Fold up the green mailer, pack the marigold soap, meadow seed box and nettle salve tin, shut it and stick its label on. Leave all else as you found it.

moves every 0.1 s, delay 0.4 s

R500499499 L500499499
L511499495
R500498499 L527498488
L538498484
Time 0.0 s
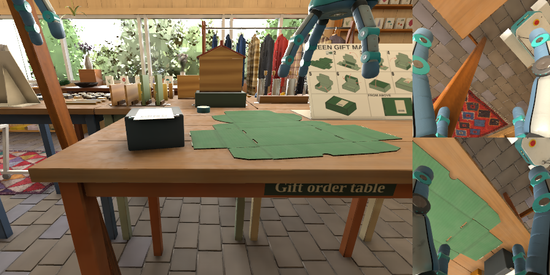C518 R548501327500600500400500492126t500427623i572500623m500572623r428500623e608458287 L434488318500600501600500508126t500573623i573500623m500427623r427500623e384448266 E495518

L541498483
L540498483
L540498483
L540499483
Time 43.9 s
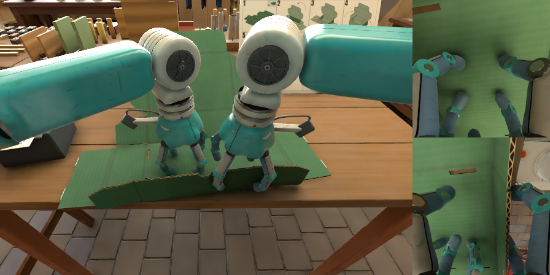C543 R516574304493600503431497428079t500453623i547500623m500546623r454500623e586514274 L490579315504600501430502572057t500536623i534500623m500465623r465500623e431524270 E500542

L496499519500490499500i497500499
R500499500500500500500 L497507512500494500500
R500499499 L499512505
L499515501i499500500
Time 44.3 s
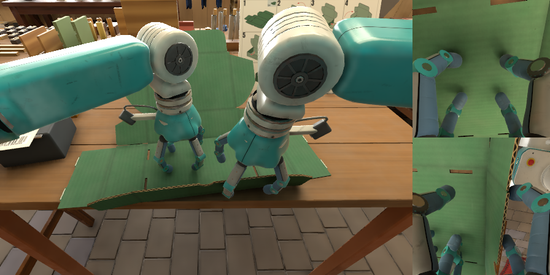C543 R518570300493598517438509422079t500453623i547500623m500546623r454500623e591514273 L489578318504600501427503568058t500537623i538500624m500465623r465500623e431523271 E500542

L500516499500500499500
Li498500501
Li498500502
L499515499
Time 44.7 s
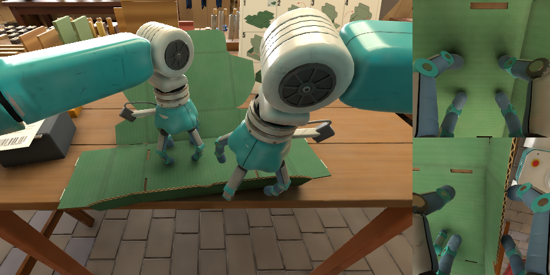C543 R518570299493598519438511422080t500453623i547500623m500547623r454500623e592514273 L488579324505600501421503561056t500534623i536500623m500465623r465500623e433521273 E500542

Lt500501502i497500503
R500499505496500500500
R499499512489499500500 L499514499
R498499517486498500500 L499514499
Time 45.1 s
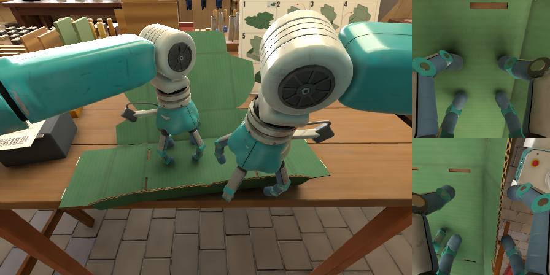C542 R518570300493598519438511422080t500453623i547500623m500547623r454500623e592515273 L488580325504600501420502560056t500534622i536500622m500465623r465500623e434521273 E500542

R497498518488499500500 L499513499i496500503
R497499517493500499500 Lt500501502
R497500517
R498502517m500499500
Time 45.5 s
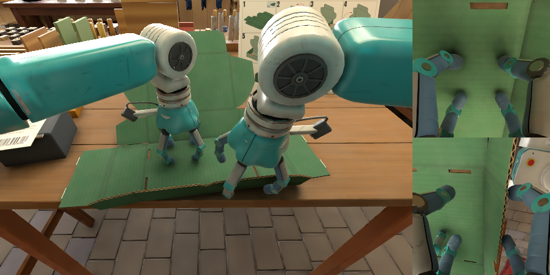C542 R518570301493599512439505421080t500453623i547500623m500547623r454500623e590513275 L488580325503600501420502560056t500534623i536500622m500465623r465500623e435520274 E500542

R498503518
R498505517 Li496500501
R498507516i498500500 Lt500501500
R499509515501500501500i497500500
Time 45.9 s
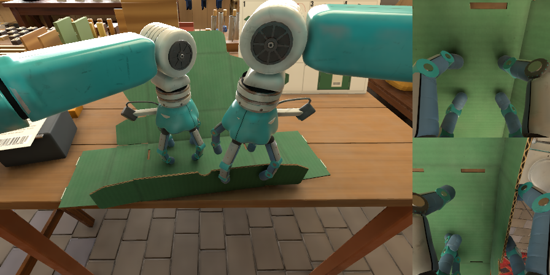C542 R517570308493600500439496421081t500453623i548500623m500547623r454500623e585511278 L488579325503600501420502561055t500534624i536500623m500465623r465500623e435520274 E500542

R499510514504500501500i496500501 Lt500502500i495500501
R500512513505500501500i495500501
R500516512505500501500i493500501
R502518511505499501500i489500502
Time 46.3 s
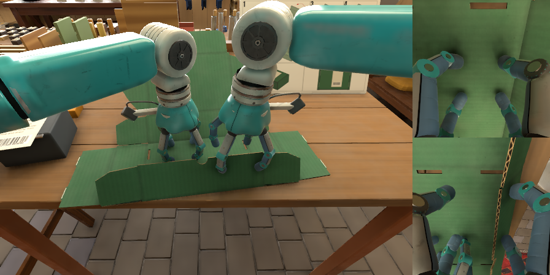C542 R516572314494600500439496421080t500453623i549500623m500547623r454500623e582510279 L488579325503600501420502561055t500534624i536500623m500465623r465500623e435520274 E500542

R503516509504499501500i487500502
R501501504499500500500t500499500i485500503m500499501r499500500 L500501504499500500500
Ri483500503
Ri484500502m500498501 L501502503i498500501
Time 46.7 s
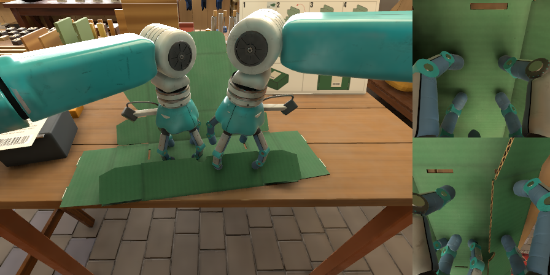C542 R514574318493600504438499421081t500453623i555500621m500548623r454500623e579511280 L488580325504600501421503561056t500535623i535500623m500465623r465500623e435520274 E500542

Lt500499499i501500500
Ri490500500
R499502500 Lt500499500i504500500
Ri492500499 L500502500t500494500i494500500m500506500r506500500
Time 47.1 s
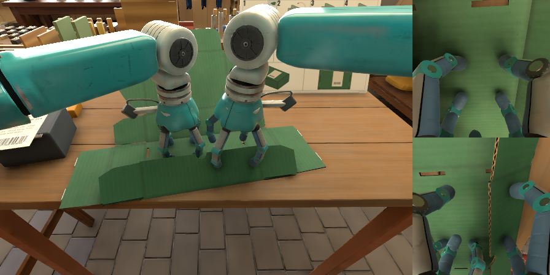C543 R514574318494600501438497422082t500453623i548500623m500549623r453500623e578509279 L488579325503600499421502561057t500536624i532500624m500465623r465500623e435519273 E500542

L499503501498500499500t500490500i495500500m500510500r510500500
Ri492500499 L499504503495500498500t500495500m500505500r505500500
Ri493500499 L501505503494500498500t500495500i496500500m500505500r505500500
L502506502494500498500t500496500i498500500m500503500r503500500
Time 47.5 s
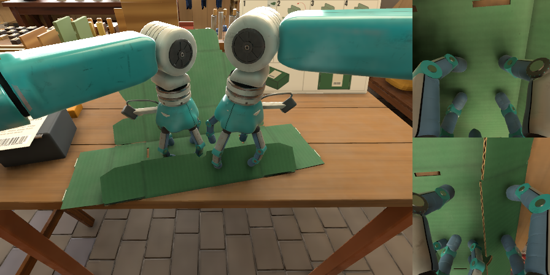C543 R514574318494600502438498421081t500452623i546500624m500547623r453500623e578510279 L488579325503600500421503561056t500535623i531500623m500465623r465500623e435520274 E500542

Ri494500500 L502506502494501498500
R500501502501499501500i494500500 L501507501494501497500t500499500i496500499m500504499r503500499
R500501506500496502500 L501508500495501497500t500491497i482500493m500517493r516500494
R500502510500493502500i494500500 Lt500484493i472500485m500527485r526500486
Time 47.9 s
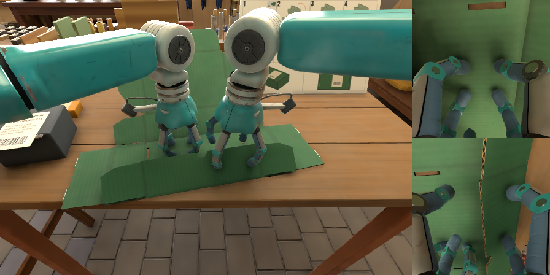C542 R514574318494600503438498421081t500452623i546500623m500547623r453500623e579510279 L488579326504600495420506560042t500528622i526500623m500472623r472500623e437518275 E500542

R500505511502495502500 Lt500485494i477500487m500523488r523500488
R499506508503497502500 L501504498498500499500t500507505i515500506m500486506r487500506
R499506504 L500501499t500516509
R500506503502499501500 Lt500519509
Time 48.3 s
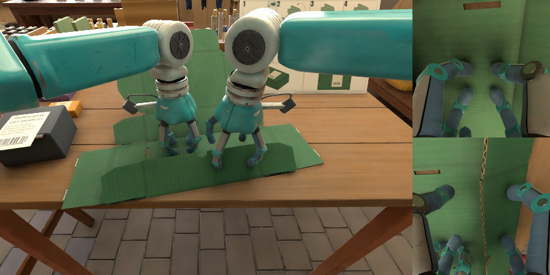C542 R514574319493600502440498420081t500452623i547500623m500547623r453500623e579510280 L487580328505599489421511560030t500523621i520500622m500479621r479500621e440515277 E500542

R500500501500500500500 L500500501t500520508i509500503r487500505
Ri491500501 Lt500521507i506500502r488500504
Lt500520506i502500500r489500503
L497504500500500500500t500520506r490500503
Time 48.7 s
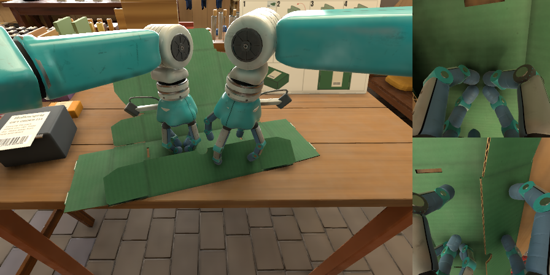C542 R514574322492600503444498417081t500452623i549500622m500547623r453500623e577509280 L488581327507599487421513560017t500513618i516500620m500482621r486500619e441514278 E500542

Lt500519505
Ri495500500 Lt500519504
R499503502 L493508502499499501500t500519504
R499506503501499502500i496500500 L490512502498499502500t500519504r496500501
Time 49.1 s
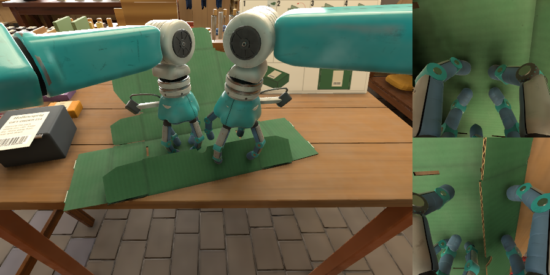C543 R514574322493600503444498417081t500452623i546500623m500547623r453500623e577509280 L489579327507599487421513560031t500521622i525500623m500475623r476500623e441514277 E500542

R499507503 L490513502
R500506502i498500501 Lt500519504
Lr497500501
Ri499500502
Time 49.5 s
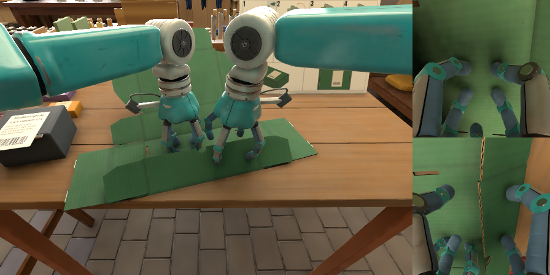C542 R514574322493600503444498417081t500452623i545500623m500547623r453500623e577509280 L489579327507599488421513560034t500523622i525500623m500475623r473500624e441514278 E500542

Ri500500502 L491512500
R500506502 L491513500t500520505r498500502
R500508502i500500502
R500509503 L491514500r499500502
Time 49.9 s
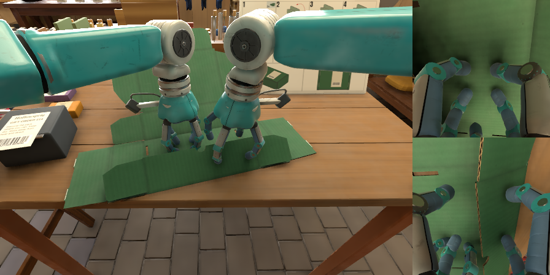C542 R514575323492600503445498417081t500452623i545500622m500547623r453500623e576509281 L489579328507599488421513560034t500523622i525500623m500475623r473500623e442513278 E500542

R501510503i499500501 L491515500
hold
Lr500500502
Ri496500501
Lt500521505
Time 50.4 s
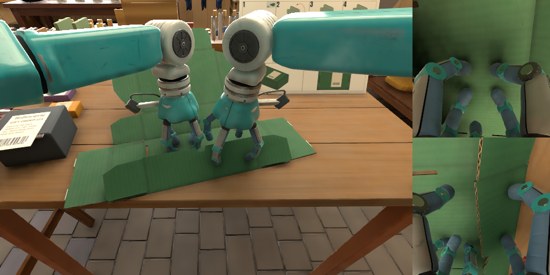C542 R513575323492600503444498417081t500452623i549500623m500547623r453500623e575509281 L489579328507599488421513560034t500523622i525500623m500475623r473500623e442514279 E500542

Ri495500502 Lr501500502
R502503506500497500500
R503497509498494498500
R502492513499494497500i495500501 Lr501500501
R499490514i493500500 Lr501500501
R497493514
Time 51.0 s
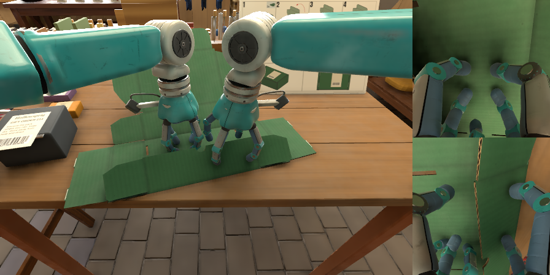C542 R513576323492600503444498417082t500452623i549500623m500548623r453500623e575509281 L489579328507599488421513560034t500523622i525500623m500475623r474500623e442514279 E500542

R497499512501499501500i492500499
R497504511502499501500i491500499 Lr502500501
R498507509503499501500i490500499 Lt500520504
R498509509504499501500i489500499
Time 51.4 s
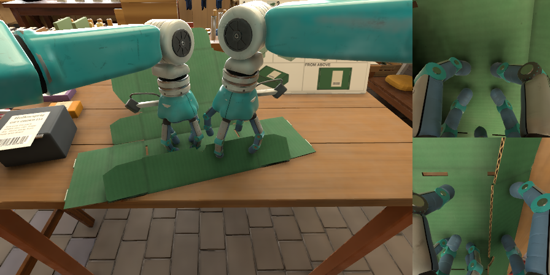C542 R514572326496600500449498414081t500452623i550500624m500547623r453500623e572506283 L489579328507599488421512560034t500523622i525500623m500475623r474500623e441514278 E500542

R498511510504499501500i488500499m500499500
R498511509i487500499 Lr503500500
R498511507503500501500i486500500 Lt500518504
Ri485500500m500498501
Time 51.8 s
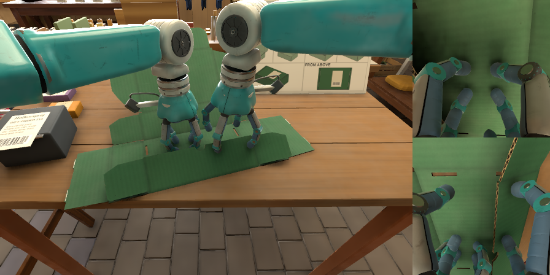C542 R513573329495600501450499414082t500452623i552500623m500548623r453500623e570505283 L488579329507599489421512560034t500523622i525500623m500475623r474500623e442514279 E500542

Ri484500501 Lt500516505
Rt500502500i487500501m500496502r501500500
R498505503502498499500t500505500i490500501m500493501r505500500
R498497498499496497500i492500501 Lt500515505
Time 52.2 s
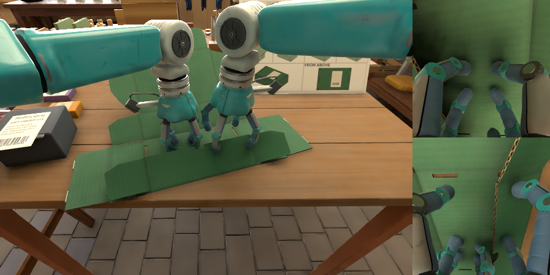C542 R513573330495600502450500414083t500453623i552500622m500549622r453500623e569505284 L488579329506599489421511560036t500525622i525500623m500475623r476500623e442513279 E500542

R499494492499496496500t500505500i493500501m500494501r505500500
R500493486500498498500t500505500m500494500r505500499 Lr499500500
R501494483t500505500i495500500m500495500r505500500 Lt500516505
R501496482t500505500i501500500m500501500r505500500 Lr498500501
R500498481504500501500t500505500i501500500r505500500
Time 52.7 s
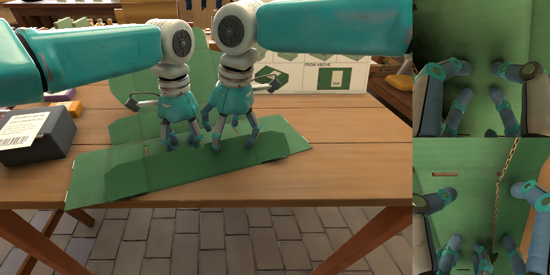C542 R513572329498600500452499412078t500456623i550500623m500548623r456500623e568505283 L488579329506599489421511560035t500524622i525500623m500475623r477500623e442513278 E500542

R501498481509500503500t500505500r505500500 Lr497500501
R502499482511500504500t500505500r505500500
R501500484511500504500t500505500r505500500 Lr496500501
R500502486510500503500t500505500r505500500 L494505495
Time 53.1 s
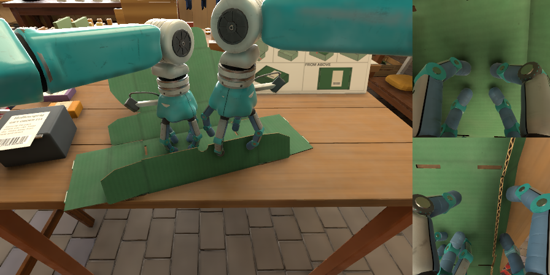C542 R513570322499600500454500411067t500462623i545500623m500543623r462500623e573505283 L488579329505599489421511560034t500523622i525500623m500475623r477500623e442513278 E500542

R500503488508500503500t500505500r505500500 L493490494t500517506
R500502492505500502500t500505500r505500500 L489479491500497498500r499500501
R500500494503500501500t500505500r505500500 L487472487504495495500t500503501r501500500
R501499495t500505500r505500500 L483470484507492494500t500490497
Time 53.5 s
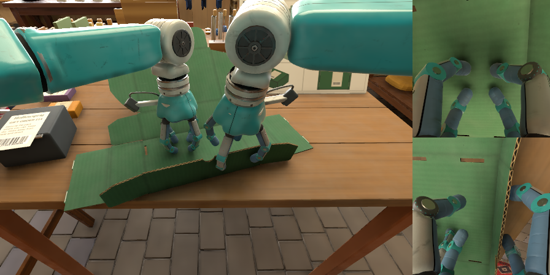C542 R514569314495599515453511412063t500469623i546500623m500545623r467500623e583509279 L488579329505599489421511560034t500523622i525500623m500475623r477500623e442513278 E500542

R501500496501500500500t500505500r505500500 L480466482509490493500t500487496
Rt500505500r505500500 L477463479510489492500
R500500497t500504500r505500500 L482473483507493494500
Rt500505500r505500500 L492489492503497498500
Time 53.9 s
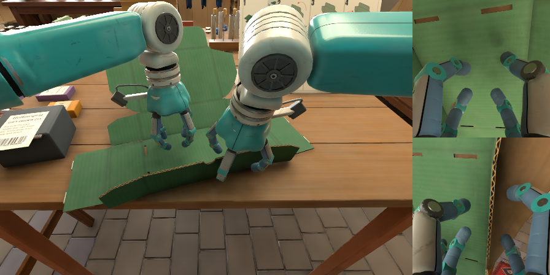C543 R514570310492597524453518413056t500475623i546500623m500545623r473500623e587511276 L484572325509599490419513557049t500538627i525500623m500475623r474500624e431518275 E500542

R502500497t500504500r505500500
R502500498t500504500r505500500
R501500497t500505500r505500500
R500500496r505500500 L500498499
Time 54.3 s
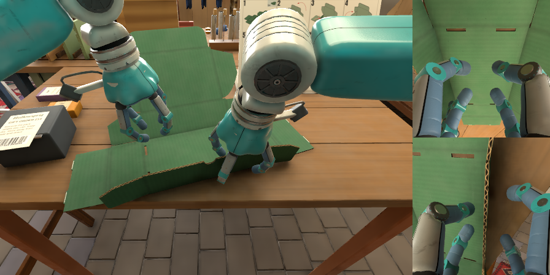C543 R514571309492596525453518414050t500481623i546500623m500545623r479500623e588512276 L476559319519598506413514547037t500526624i525500623m500475623r475500624e414525267 E500542

R501500496t500505500r506500500
R501500496t500505500r506500500
Rt500505500r506500499
R500499498t500505500r506500499
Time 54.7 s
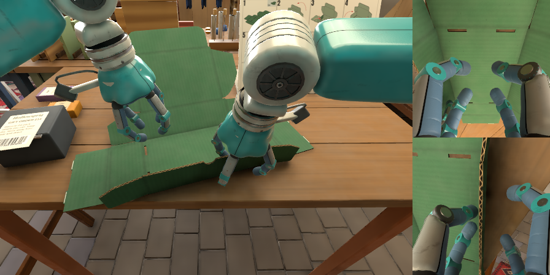C543 R514571308492597525453518414045t500486623i546500623m500545623r484500623e588512276 L475558318519598506413514547036t500525624i525500623m500475623r475500624e414525267 E500542

Rt500499500r506500500
hold
Rt500506497i493500500m500493500r507500496
Rt500503499i498500500m500498500r503500498
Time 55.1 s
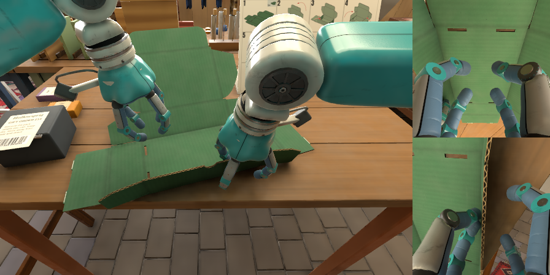C543 R515571307492597525453518414039t500492623i546500623m500545623r491500624e588512275 L475558318519598506413514547036t500525624i525500623m500475623r475500624e414525267 E500542

Rt500505500i495500500m500495500r504500499
Ri495500500m500495500
hold
R500498498i495500500m500495500
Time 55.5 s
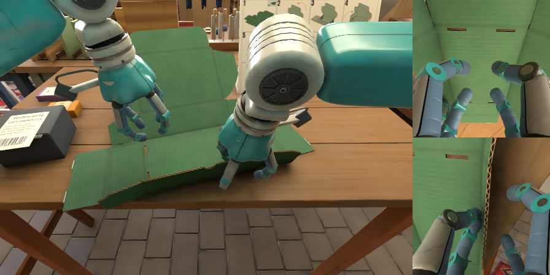C543 R515571307492597525453518414038t500492623i545500623m500544623r494500624e588512275 L475558318519598506413514547036t500525624i525500623m500475623r475500624e414525267 E500542

Ri495500500m500495500
Ri495500500m500495500
Ri495500500m500495500
Ri495500500m500495500
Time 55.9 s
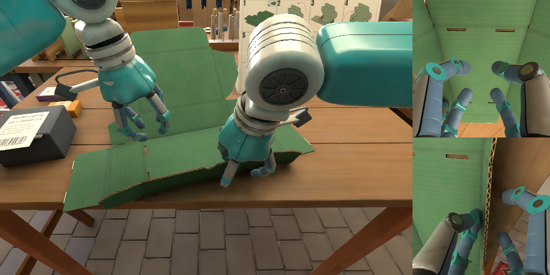C543 R515571307492597525453518414031t500493625i539500623m500538623r493500625e588512275 L475558318519598506413514547036t500525624i525500623m500475623r475500624e414525267 E500542

Ri495500500m500495500
Ri495500500m500495500
Ri495500500m500495500
Ri495500500m500495500
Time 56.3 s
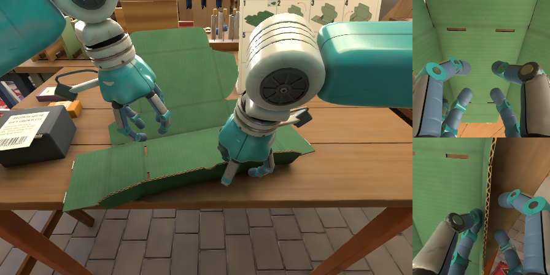C543 R515571307492597525453518414026t500493625i534500623m500533623r493500625e589512275 L475558318519598506413514547036t500525624i525500623m500475623r475500624e414525267 E500542

Ri495500500m500495500
Ri495500500m500495500
Ri495500500m500495500
Ri495500500m500495500
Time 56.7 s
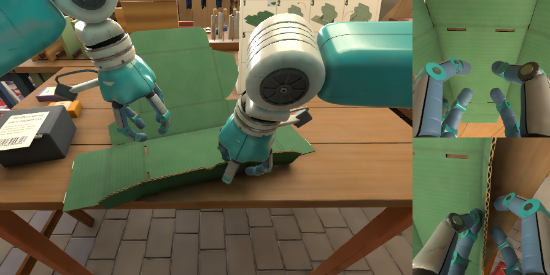C543 R515571307492597525453518414020t500493625i528500623m500527623r493500625e589512275 L475558318519598506413514547036t500525624i525500623m500475623r475500624e414525267 E500542

Ri495500500m500495500
Ri494500500m500495500
Ri494500500m500495500
Ri494500500m500495500 L499498496499498498500
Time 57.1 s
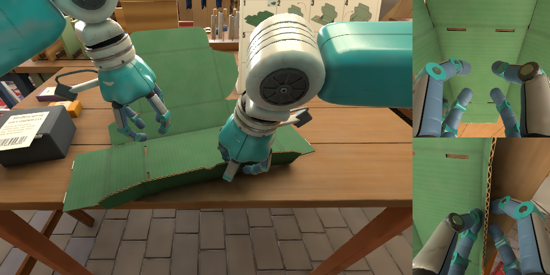C543 R515571307492597525453518414014t500493625i522500623m500521623r493500625e589512275 L475558318519598506413514547036t500525624i525500623m500475623r475500624e414525267 E500542

Ri494500500m500495500 L496496487498491495500
R500499497500501500500i499500499m500494500 L493494479497485493500
R500498492500503500500t500511494i488500494m500489494r516500492 L491493476497483492500
R500498487500505500500t500521487i476500484m500477484r529500480 L491493477496482492500
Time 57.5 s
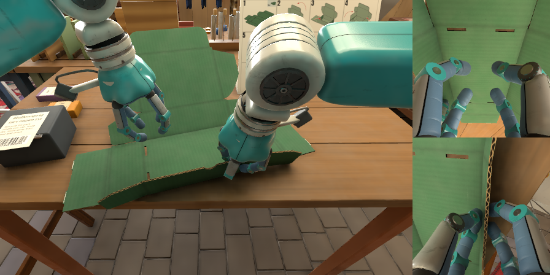C543 R515571307492597525453518414009t500493625i516500624m500516623r493500625e589512275 L475558318519598506413514547036t500525624i525500623m500475623r475500624e414525267 E500542

R500499481500507501500t500523484i474500482m500475481r532500476 L491493477496482492500
R501499477500508500500i477500484m500477483r531500476 L492493477496483491500
R501499476500509500500 L492493476496483491500e485509474
R500499476500509500500 L492493476496483492500e485508474
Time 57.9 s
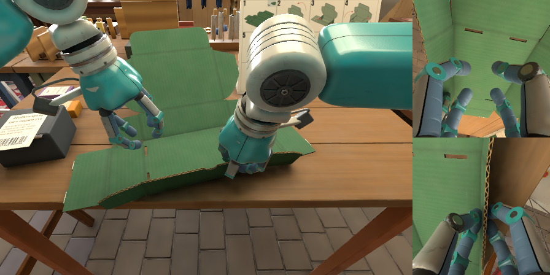C543 R515571305492597525451518415005t500494625i513500623m500512624r493500625e589513275 L473556311527596507408524529036t500525624i525500623m500475623r475500624e410530259 E500542

R500499475500509500500 L492493477497483492500
R500498477500509500500 L492493477496483492500
R500499482500507500500 L492493476496483492500
R499499489500504500500 L493494480497486493500
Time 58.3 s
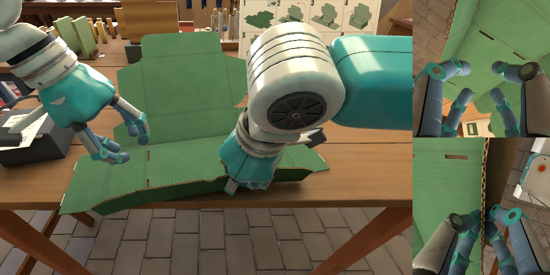C543 R515571297495596526442518421002t500495624i510500622m500510622r494500625e589516272 L469554302538592509407538502036t500525624i525500623m500475623r475500624e405536248 E500542

R500499495500502500500 L497496489499492496500
hold
R500499500
L500499500
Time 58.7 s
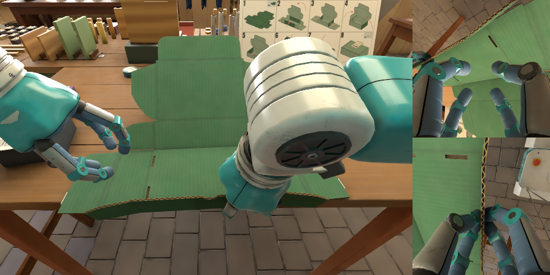C543 R515571287498596527432518429002t500495624i510500622m500510622r494500625e588521269 L466551292545588515415548477036t500525624i525500623m500475623r475500624e402540235 E500542

R500499499t500514491i486500492m500486491r520500487
R500499497501501500500t500503499i497500499m500497499r504500498
R501500497t500499500i501500500m500501500r499500499
R500500497t500498500i502500500m500502500r498500499
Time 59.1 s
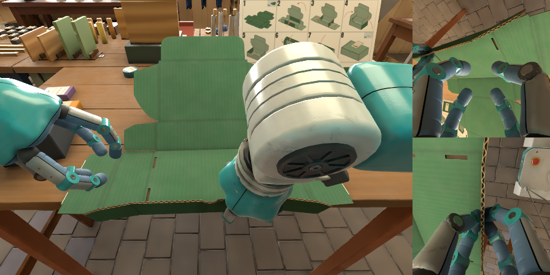C543 R515571286498596527431518430002t500495624i510500622m500510622r494500625e588521268 L465550289547586518419550470036t500525624i525500623m500475623r475500624e402541230 E500542

Rt500497499i503500499m500503499r497500499
Rt500492499i506500500m500506500r493500499
R501499500t500481499i517500500m500517500r484500498
R501499501t500478499i523500501m500522501r478500499
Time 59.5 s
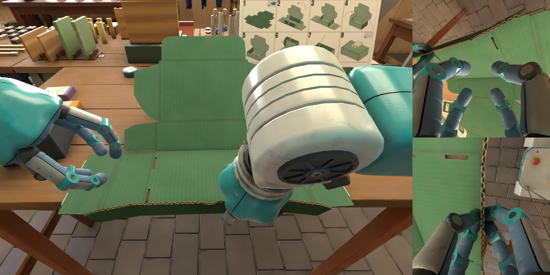C543 R515571286499596527431519431005t500493625i511500623m500511623r493500626e588522268 L465550290547586518419550470036t500525624i525500623m500475623r475500624e402541230 E500542

R502499501t500478499i527500501m500526501r475500500
R502499501t500478499i527500500m500527500r474500500
R502499502i517500500m500517500
R502501502i507500500m500507500
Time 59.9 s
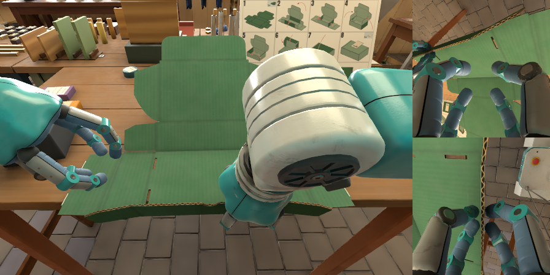C543 R515572285499596527430519431021t500483624i518500622m500518622r486500624e588522268 L465550290547586518419550470036t500525624i525500623m500475623r475500624e402541230 E500542

R502502502i499500500m500499500
R502503502i497500500
R502503502
R502503501
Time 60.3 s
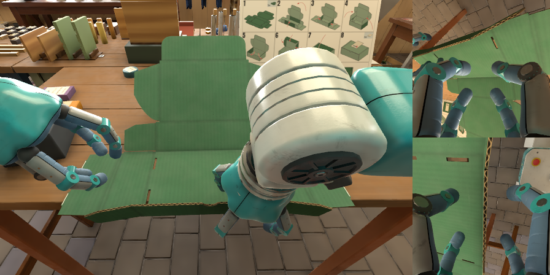C543 R516572286499596527430519431078t500456623i548500623m500548623r457500624e588521268 L465550290547586518419550470036t500525624i525500623m500475623r475500624e402541230 E500542

R502503501
R502503502
R502503502
R502502501
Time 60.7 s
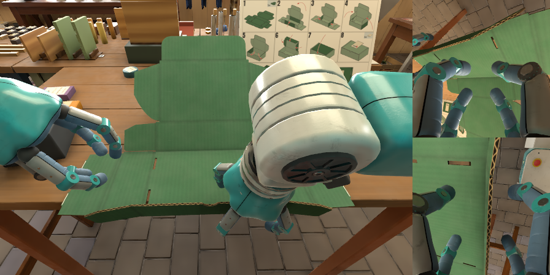C543 R516573287499596527430519431080t500453623i547500623m500547623r453500623e589521267 L465550290547586518419550470036t500525624i525500623m500475623r475500624e402541230 E500542

R502502501 L498502495501498497500
R502503502 L494510482505494488500
R501503501 L491516471509489481500
R500502500 L489517467510487479500e503499402
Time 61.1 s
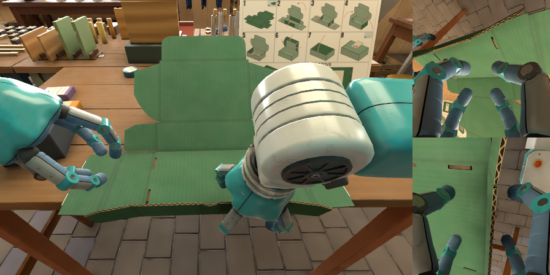C543 R517575288499596527430519431080t500453623i547500623m500547623r453500623e590522267 L465550290547586518419550470036t500525624i525500623m500475623r475500624e402541230 E500542

R500502501 L490513474509489482500
R501503503 L494507487505494491500
R500504504
R500508507499500499500
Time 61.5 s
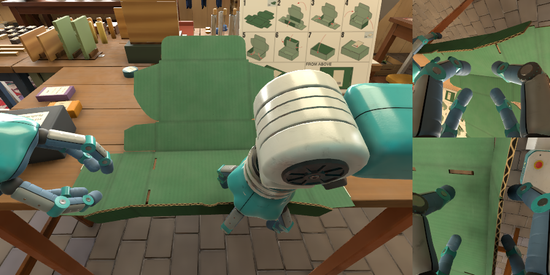C543 R518577289499596527430519431080t500453623i547500623m500547623r453500623e591522267 L463555283558577527431564467036t500525624i525500623m500475623r475500624e400543210 E500542

R499510508497500500500 L501499499500500500500
R499508506493500500500
R500504504489500500500
R501500504485500499500
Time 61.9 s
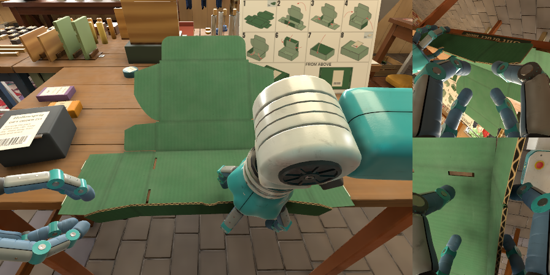C543 R518578290499596527430519431080t500453623i547500623m500547623r453500623e591522267 L460558277566564540445577467036t500525624i525500623m500475623r475500624e401541189 E500542

R501500504482500498500
R501501504483500499500
R501501503485500499500
R502502502487500499500t500500501
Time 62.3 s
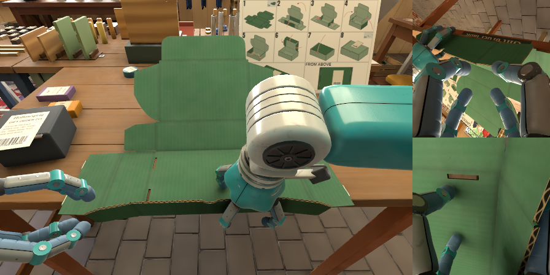C543 R518582293499598518431512429080t500453623i547500623m500547623r454500623e589521268 L460558277566564540445577467036t500525624i525500623m500475623r475500624e401541189 E500542

R502503501489500499500
R502504501r498500501
Rt500500501
hold
